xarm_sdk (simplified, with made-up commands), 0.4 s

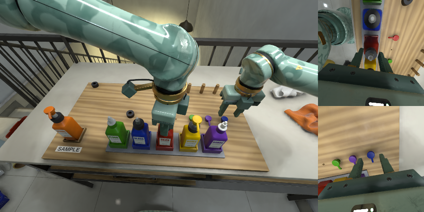R 491 -253 71, 0 0 -100, -4 -100 0, 48. L 385 -11 149, 0 0 -100, 98 -22 0, 44. Base. Head 2 50. Camera 189 3 464, 64 2 -77, 4 -100 0
right.set_servo_cartesian([490.9, -253.2, 70.9, 179.8, 0.0, -2.0])
right.set_gripper_position(374)
left.set_servo_cartesian([385.0, -11.4, 148.7, -180.0, 0.0, 77.5])
left.set_gripper_position(337)
base.move(0.0, 0.0, 0.0)
head.move(2.0, 50.1)

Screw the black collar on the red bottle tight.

right.set_servo_cartesian([490.8, -253.3, 71.0, 179.8, -0.1, -2.0])
left.set_servo_cartesian([384.7, -11.5, 148.8, -179.9, 0.1, 77.2])
left.set_gripper_position(175)
base.move(0.1, -0.2, 0.0)
